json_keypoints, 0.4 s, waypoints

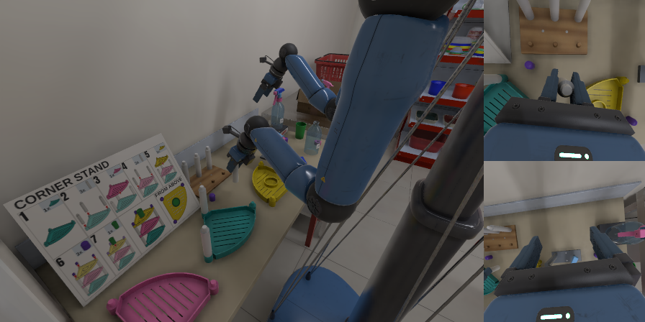R 581 -347 1125, 50 3 -86, 5 -100 0, 94. L 484 23 968, 48 -9 -87, -18 -98 0, 26. Base. Camera 55 606 1460, 47 -70 -54, -83 -56 0
{"right": {"points": [521.1, -349.9, 1229.0, 578.4, -289.6, 1125.4, 584.3, -403.5, 1125.2]}, "left": {"points": [426.6, 33.8, 1072.4, 480.0, 0.3, 967.7, 488.2, 45.5, 967.6]}, "base": [0.0, 0.0, 0.000]}

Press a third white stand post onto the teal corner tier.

{"right": {"points": [521.4, -350.0, 1228.7, 578.7, -289.9, 1125.0, 584.6, -403.7, 1124.9]}, "left": {"points": [338.3, 83.1, 1081.4, 392.7, 61.0, 976.2, 396.9, 80.6, 976.2]}, "base": [0.2, 0.0, 0.000]}
